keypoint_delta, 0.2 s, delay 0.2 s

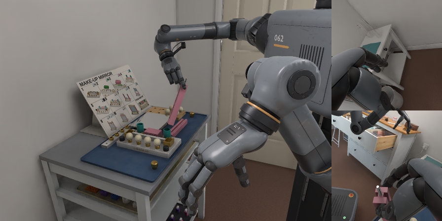R 56 304 1000, 35 92 -15, -5 -14 -99, 14, tips 17 26 123, 25 67 125, 6 45 64, -14 42 56. L 79 304 354, 0 100 0, 96 0 28, 96, tips 17 13 122, 29 -106 123, 6 -107 125, -18 -107 121. Camera 1346, -2 38 92, 100 4 0

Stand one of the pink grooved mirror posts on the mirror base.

R466497461525480449509486480t506531489i497471487m500500500r500500501 L500500500
